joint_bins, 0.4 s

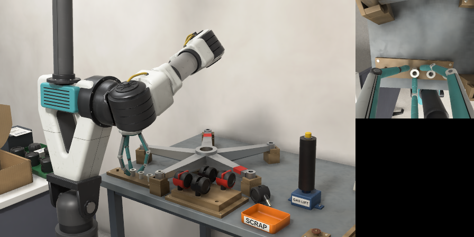R joints 112 -1 -120 95 -75 60 28, 405 142 33, 0 0 -100, -50 -87 0, 31, tips 0 -22 200, 19 11 200, -19 11 199. Torso joints 277. Base. Camera -867 -1061 727, 76 59 -28, 60 -80 -4

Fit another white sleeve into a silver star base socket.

128 128 128 128 128 128 128 30 128 133 128 124 126 128 131 127 128 128 128 128 128
